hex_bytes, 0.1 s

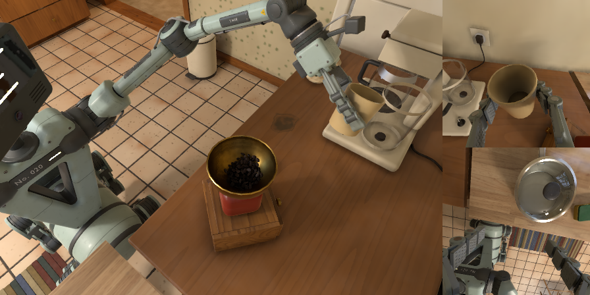R -366 422 20, 0 100 0, -63 0 -78, 116. L 255 397 375, 57 58 -57, -48 -33 -81, 63. Camera 1537, -2 80 60, 100 2 0

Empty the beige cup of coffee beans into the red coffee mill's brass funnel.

80080080080080080000073D77D8C185683C8BA94D
